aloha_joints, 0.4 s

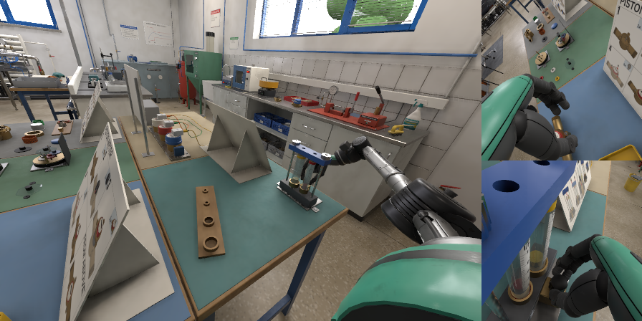R joints 54 72 -27 34 110 -79 -41, 465 -653 66, 3 42 -91, 100 -1 3, 17, tips 14 30 124, 24 62 125, 6 63 126, -10 43 56, -22 42 51. L joints 129 55 -86 103 87 -90 48, 517 204 347, 0 -1 -100, -100 0 0, 37, tips 15 -21 124, 24 -73 126, 6 -73 125, -10 -40 66, -21 -39 59. Torso joints 221. Base. Head -36 21. Camera 145 -54 458, 69 -54 -48, -58 -81 9
[2.260, 0.958, -1.495, 1.792, 1.511, -1.568, 0.837, 0.39, 0.015, -0.021, 0.124, 0.024, -0.073, 0.126, 0.006, -0.073, 0.125, -0.010, -0.040, 0.066, -0.021, -0.039, 0.059, 0.938, 1.261, -0.464, 0.595, 1.927, -1.370, -0.719, 0.18, 0.014, 0.030, 0.124, 0.024, 0.062, 0.125, 0.006, 0.063, 0.126, -0.010, 0.043, 0.056, -0.022, 0.042, 0.051, 0.221, 0.000, 0.000, 0.000, -0.621, 0.373]

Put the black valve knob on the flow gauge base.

[2.260, 0.956, -1.495, 1.791, 1.511, -1.568, 0.837, 0.39, 0.015, -0.020, 0.124, 0.024, -0.072, 0.126, 0.006, -0.073, 0.125, -0.010, -0.040, 0.066, -0.021, -0.039, 0.059, 0.925, 1.246, -0.460, 0.578, 1.930, -1.360, -0.739, 0.02, 0.015, 0.044, 0.120, 0.023, 0.056, 0.124, 0.006, 0.056, 0.123, -0.010, 0.042, 0.056, -0.021, 0.041, 0.051, 0.221, 0.000, 0.000, 0.001, -0.621, 0.373]
